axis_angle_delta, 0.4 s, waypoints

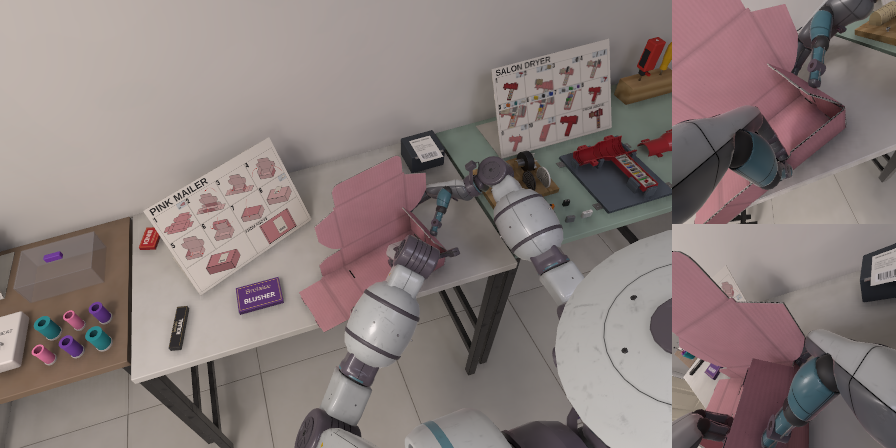R 775 -88 951, -41 78 -46, 90 28 -33, 116, tips 21 -10 153, 30 125 155, 6 127 155. L 633 16 915, -9 -1 -100, -99 -6 9, 0, tips 22 -48 153, 25 -65 153, 6 -63 153. Base. Camera -27 309 2029, 63 -12 -77, -31 -94 -11

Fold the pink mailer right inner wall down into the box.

right position: -0.9 1.4 -1.4; rotation: -0.01 -0.72 -0.69 15.9; gripper: 10.6; thumb: 0.1 0.6 0.1; index: 0.1 -0.4 0.1; middle: 0.0 -0.2 0.0
left position: 0.0 0.1 -0.9; rotation: 0.23 0.97 0.10 0.6; thumb: 0.4 -3.1 -1.4; index: 0.3 1.8 -0.8; middle: 0.1 0.8 -0.4
base: 0.0 0.0 0.0
